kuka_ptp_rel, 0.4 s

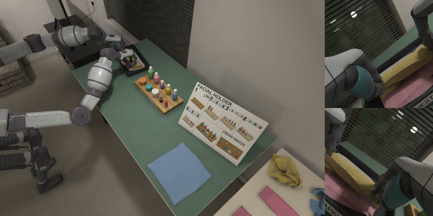R joints 97 14 -39 73 18 -69 31, 1046 -67 65, 28 1 -96, 96 5 28, 0, tips 20 49 153, 35 61 154, 6 63 154. L joints 114 29 -72 65 57 -46 23, 1071 128 65, 27 -9 -96, -92 28 -28, 0, tips 21 -50 154, 28 -68 156, 6 -60 154. Torso joints 279. Base. Camera 512 -1162 1054, 36 48 -80, 79 -61 -1

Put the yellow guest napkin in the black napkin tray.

R: PTP_REL {A1 -0.65, A2 -0.03, A3 0.03, A4 0.50, A5 0.91, A6 -2.13, A7 -0.14}
R: GRIP(0.3)
L: PTP_REL {A1 -0.40, A2 0.28, A3 -0.36, A4 0.89, A5 0.23, A6 -2.22, A7 0.06}
L: GRIP(0.1)
